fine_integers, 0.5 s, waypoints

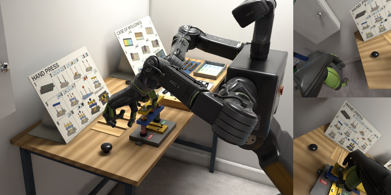R 408 129 139, 1 1 -100, 100 -1 1, 15, tips 17 26 107, 17 68 108, 6 43 73, -10 40 64, -22 40 57. L 348 418 235, 1 0 -100, -94 -34 -1, 36, tips 14 -21 124, 24 -72 125, 6 -72 126, -10 -40 66, -21 -39 60. Base. Camera -162 1338 828, 38 -82 -43, -90 -43 2
40804,12932,13898,-22369,-22043,-253,1482,1709,2566,10677,1714,6787,10757,648,4310,7317,-986,4015,6372,-2219,4029,5698,34813,41831,23485,-25702,18008,-79,3561,1448,-2136,12422,2365,-7195,12531,585,-7200,12560,-985,-4028,6610,-2143,-3910,5957,0,0,0

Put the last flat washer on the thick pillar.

40751,12936,19582,-22365,-22040,-251,1528,1705,2577,10675,1697,6784,10734,649,4323,7362,-989,4032,6506,-2106,4006,5849,34801,41841,23491,-25700,18005,-80,3532,1463,-2055,12425,2364,-7225,12531,582,-7195,12564,-991,-3986,6600,-2118,-3912,5960,-2,-21,0
